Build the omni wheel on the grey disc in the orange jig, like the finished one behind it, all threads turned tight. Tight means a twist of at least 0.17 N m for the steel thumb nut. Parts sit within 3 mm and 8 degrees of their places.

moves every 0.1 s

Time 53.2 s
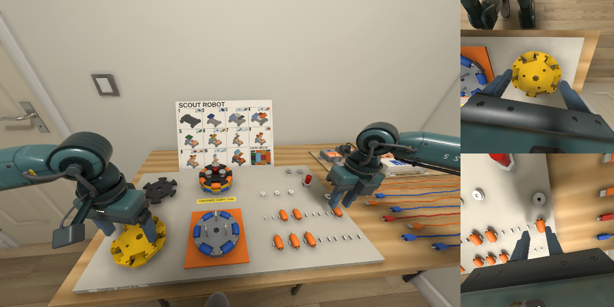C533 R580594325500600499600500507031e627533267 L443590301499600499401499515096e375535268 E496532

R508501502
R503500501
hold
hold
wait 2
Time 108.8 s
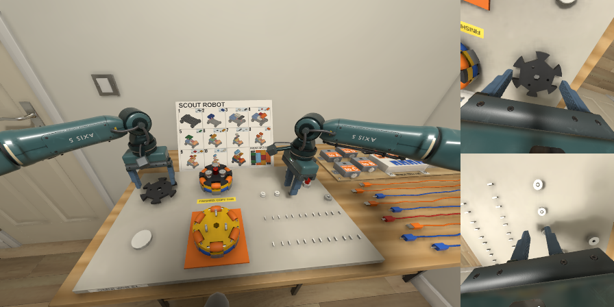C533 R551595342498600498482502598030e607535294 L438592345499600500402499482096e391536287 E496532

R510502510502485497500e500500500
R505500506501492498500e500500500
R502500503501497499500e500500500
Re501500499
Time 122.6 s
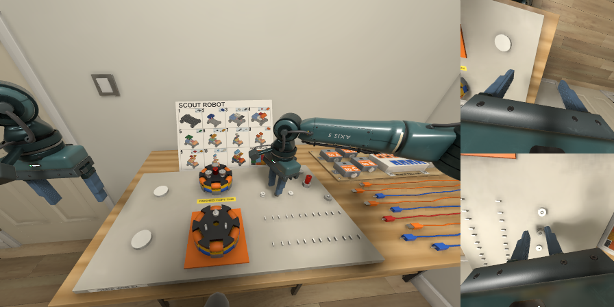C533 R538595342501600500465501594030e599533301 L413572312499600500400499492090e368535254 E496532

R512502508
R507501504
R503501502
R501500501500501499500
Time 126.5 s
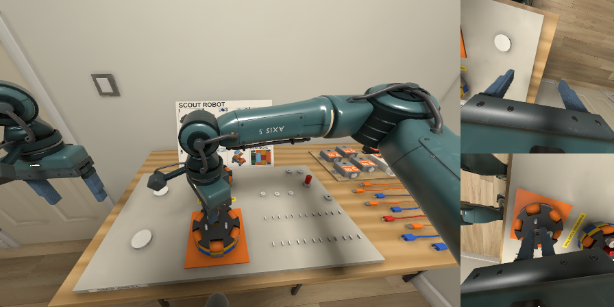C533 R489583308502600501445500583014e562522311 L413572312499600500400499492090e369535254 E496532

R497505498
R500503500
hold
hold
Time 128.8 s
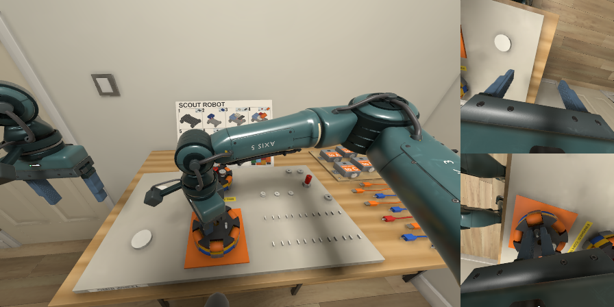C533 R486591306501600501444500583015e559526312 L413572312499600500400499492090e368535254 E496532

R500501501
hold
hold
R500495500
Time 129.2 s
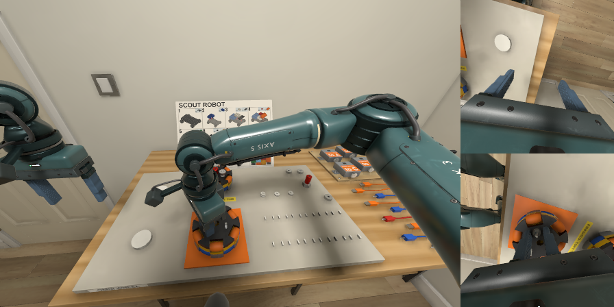C533 R486591307501600501444500583024e559526312 L413572312499600500400499492090e368535254 E496532

R503489502500500500506
R512488511
R523491521
R534496531
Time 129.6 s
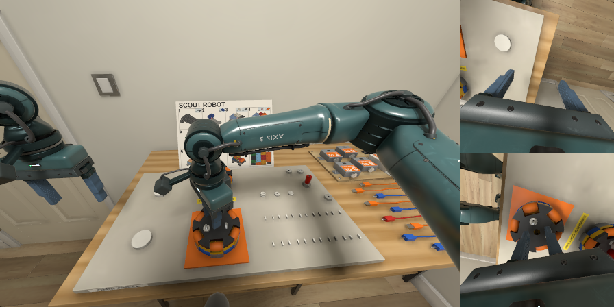C533 R491586311501600501444500583030e565525311 L413572312499600500400499492090e369535254 E496532

R541500537
R544503539
R544503539e534505491
R544502539e531504490
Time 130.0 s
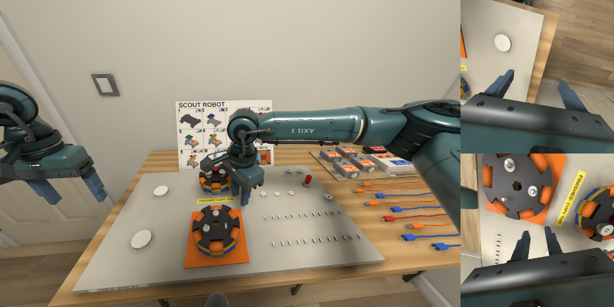C533 R508587325501600500444500583030e581527308 L413572312499600500400499492090e368535254 E496532

R543502538e525505491
R539506534
R532510528
R520514518
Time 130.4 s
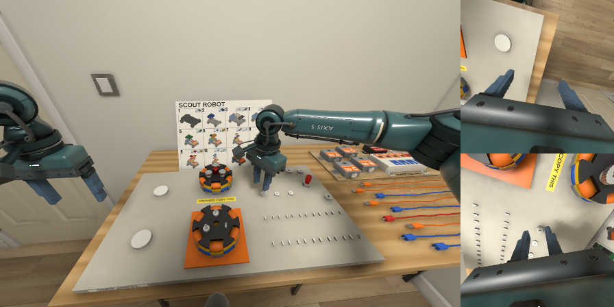C533 R525589340501600500444501583030e591530305 L413572312499600500400499492090e368535254 E496532

R508516508
R502513502
R500508501
R500504500
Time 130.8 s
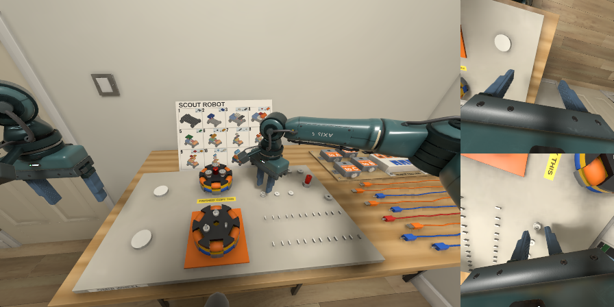C533 R529595344501600500444501583030e592533305 L413572312499600500400499492090e368535254 E496532

hold
hold
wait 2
R500504500
R500509500
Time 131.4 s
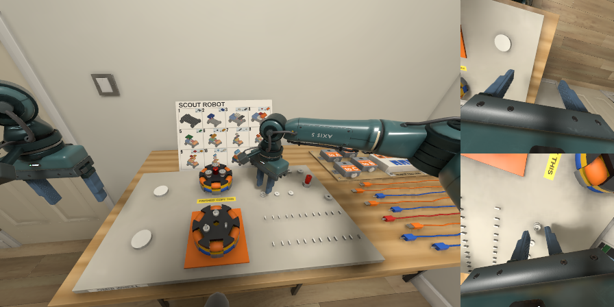C533 R529596344501600500444501583030e592534305 L413572312499600500400499492090e368535254 E496532

R500513500
R499513500
R499510500
R500506500
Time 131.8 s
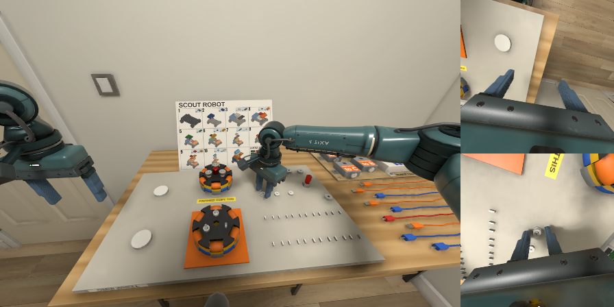C533 R529601344501600500444501583030e592536305 L413572312499600500400499492090e368535254 E496532

R500503500
R500501500500499500478
hold
hold
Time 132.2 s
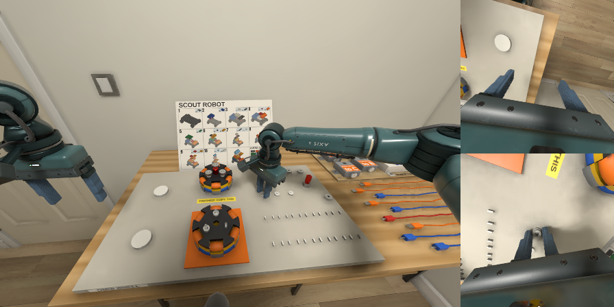C533 R529602344501600500443501582017e592537305 L413572312499600500400499492090e368535254 E496532

hold
R500499500
R500494500
R499488498
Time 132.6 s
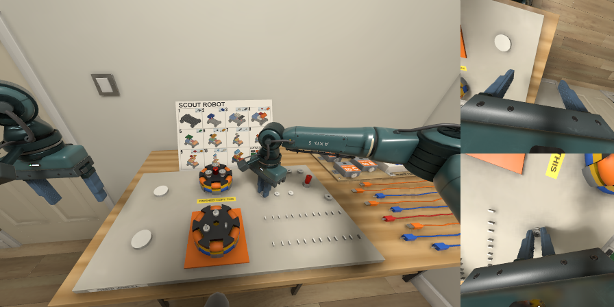C533 R529601344501600500443501582015e592536305 L413572312499600500400499492090e368535254 E496532

R492482490
R483480479
R473480467
R467481460e485484504
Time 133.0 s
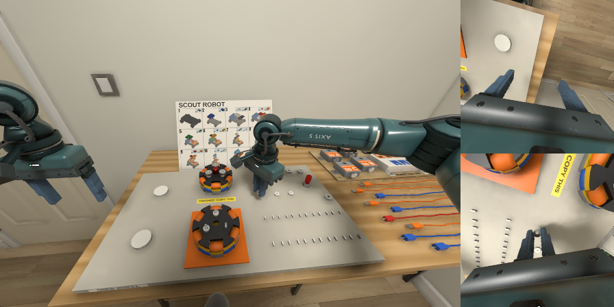C533 R522593335501600501443500582015e590532306 L413572312499600500400499492090e368535254 E496532

R464482456e481483505
R464483455e478483505
R467484459e476486505
R471486464
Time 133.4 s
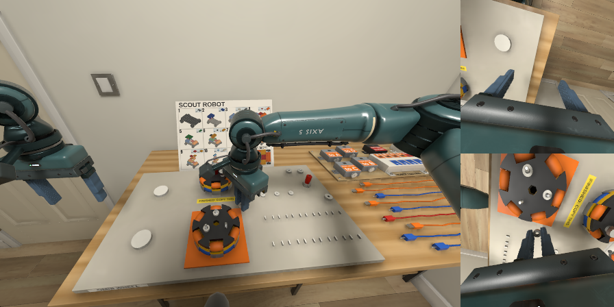C533 R507585317502600501443500582015e580524308 L413572312499600500400499492090e369535254 E496532

R478492473
R486497482
R493502490
R497504497
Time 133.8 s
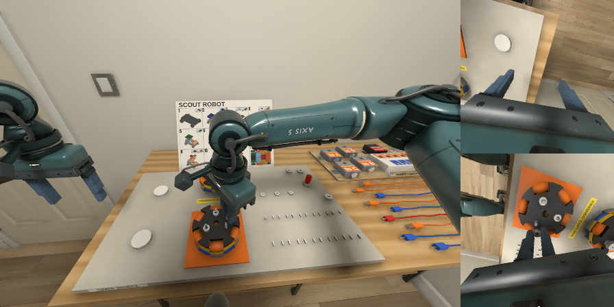C533 R500583308502600501443500582015e573522309 L413572312499600500400499492090e369535254 E496532

hold
hold
hold
R500501500
hold
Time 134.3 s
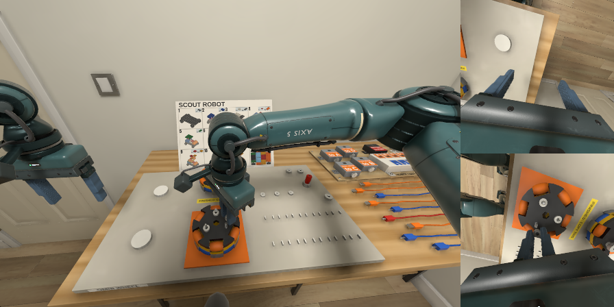C533 R500584308501600501443500582015e573523309 L413572312499600500400499492090e368535254 E496532

hold
hold
R499502499
R497504498
R496505497
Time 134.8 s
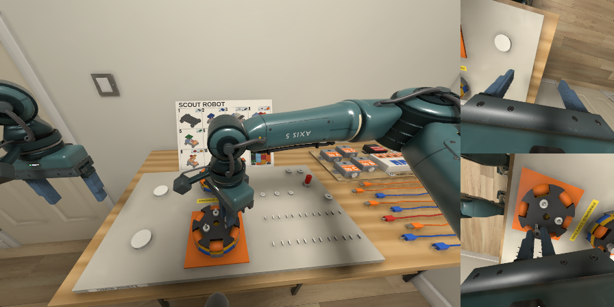C533 R499585308501600501443500582015e573523310 L413572312499600500400499492090e368535254 E496532

R497504498500501500500
R499504499
R500505500
R500505500
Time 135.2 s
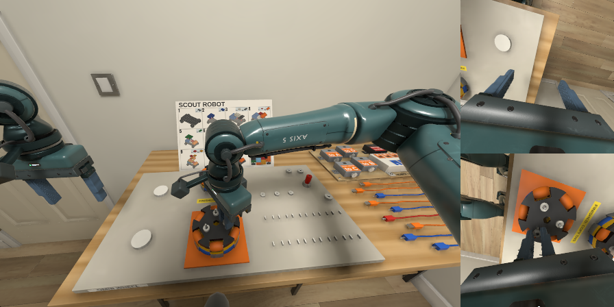C533 R498587307501600501444500583015e572524310 L413572312499600500400499492090e368535254 E496532

R500504500
R500504500
hold
hold
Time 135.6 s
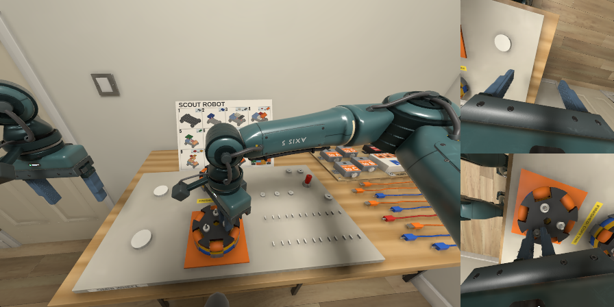C533 R498588307501600501444500583015e572525310 L413572312499600500400499492090e368535254 E496532

hold
R500504500
R500507500
R500507500
R500506500500500500510
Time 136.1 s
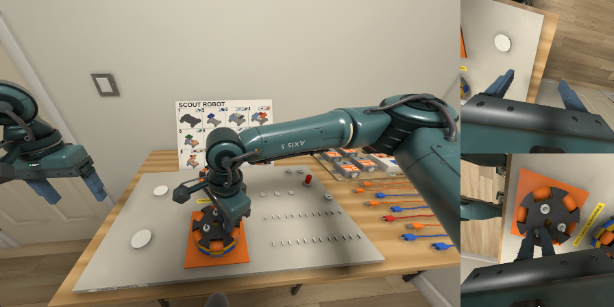C533 R498590307501600501444500583015e571526311 L413572312499600500400499492090e368535254 E496532

hold
hold
hold
R500499500
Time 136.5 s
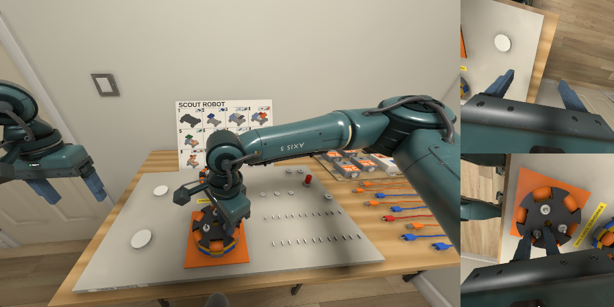C533 R498591307501600501444500583025e571526311 L413572312499600500400499492090e368535254 E496532

R501494500
R504490501500500500515
R516490506
R529493512
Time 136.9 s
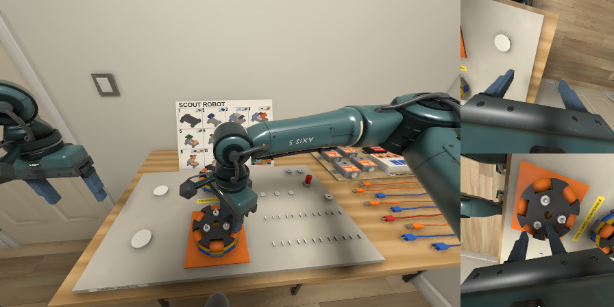C533 R503587309501600501444500583040e575525310 L413572312499600500400499492090e369535254 E496532

R540499516
R545503518e543503484
R547505518
R547505518
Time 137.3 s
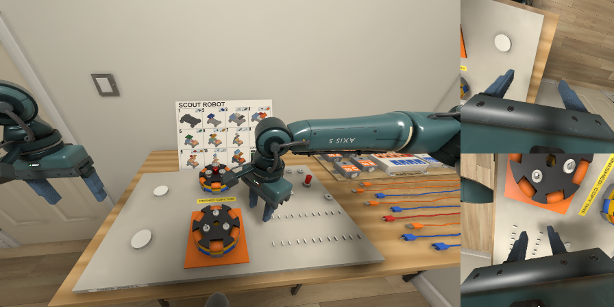C533 R520588315501600500444500583040e593527303 L413572312499600500400499492090e368535254 E496532

R548505518
R548505518
R547505518
R547505519
